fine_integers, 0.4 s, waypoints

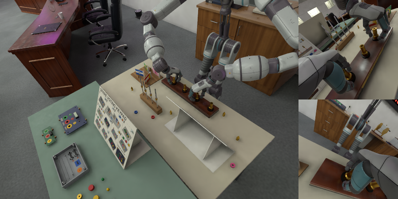R 484 -12 59, 0 1 -100, -99 15 0, 38, tips 22 29 153, 34 86 155, 9 87 155. L 479 240 59, -1 -1 -100, -88 47 0, 37, tips 21 -29 153, 34 -86 155, 9 -86 155. Base. Camera 1160 815 1017, -31 -61 -73, -80 58 -14
48393,-1177,5940,-20442,23740,129,3750,2175,2869,15294,3411,8607,15467,889,8711,15453,47937,24041,5887,16042,-26795,97,3714,2138,-2885,15317,3370,-8649,15479,943,-8629,15463,0,0,0

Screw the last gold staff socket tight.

48477,-1151,5986,-27701,14839,-126,2358,2182,3381,15294,3413,7737,15470,890,7840,15455,47962,23988,5842,24364,-19712,137,2084,2143,-3646,15317,3372,-7612,15483,944,-7758,15465,2,0,5
